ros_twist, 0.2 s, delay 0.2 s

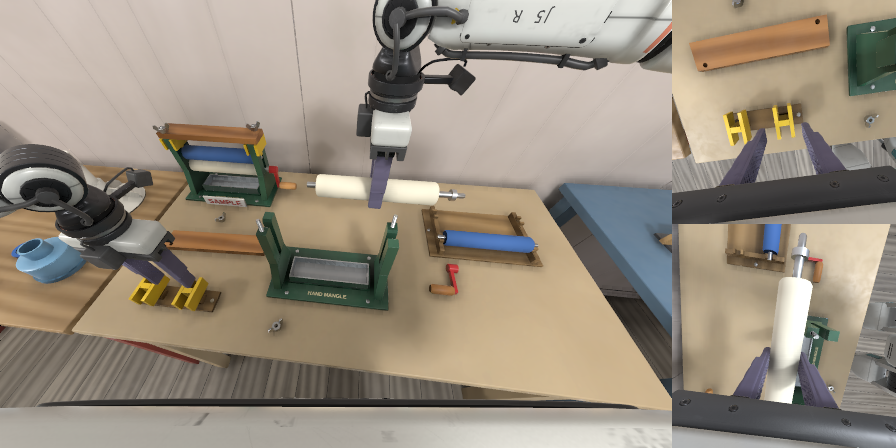R 471 -76 248, 0 0 -100, -99 12 0, 43. L 349 336 123, 0 0 -100, -11 -99 0, 58. Base. Camera 147 0 548, 63 0 -77, 0 -100 0

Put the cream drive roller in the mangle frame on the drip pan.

right_twist: {linear: {x: -0.095, y: 0.163, z: 0.001}, angular: {x: 0.00, y: 0.00, z: 0.00}}
right_gripper: {position: 0.033}
left_twist: {linear: {x: 0.000, y: 0.000, z: 0.000}, angular: {x: 0.00, y: 0.00, z: 0.00}}
left_gripper: {position: 0.058}
cmd_vel: {linear: {x: 0.000, y: 0.000}, angular: {z: 0.00}}
